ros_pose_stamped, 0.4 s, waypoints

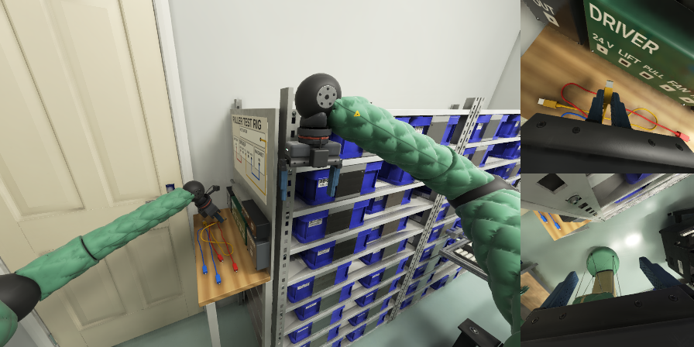R 510 -189 1269, 0 0 -100, 0 -100 0, 110. L 889 61 961, 25 -43 -87, -86 -50 0, 14. Camera 156 -16 1455, 93 -15 -34, -16 -99 0
right_pose: {position: {x: 0.5098, y: -0.1885, z: 1.2686}, orientation: {x: 1.000, y: 0.000, z: -0.001, w: 0.000}}
right_gripper: {position: 0.1100}
left_pose: {position: {x: 0.8895, y: 0.0614, z: 0.9609}, orientation: {x: 0.838, y: -0.481, z: 0.224, w: 0.130}}
left_gripper: {position: 0.0139}

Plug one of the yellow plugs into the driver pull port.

right_pose: {position: {x: 0.5095, y: -0.1884, z: 1.2688}, orientation: {x: 1.000, y: 0.000, z: -0.001, w: 0.000}}
left_pose: {position: {x: 0.8572, y: 0.0209, z: 0.9608}, orientation: {x: 0.760, y: -0.596, z: 0.203, w: 0.159}}
left_gripper: {position: 0.0000}
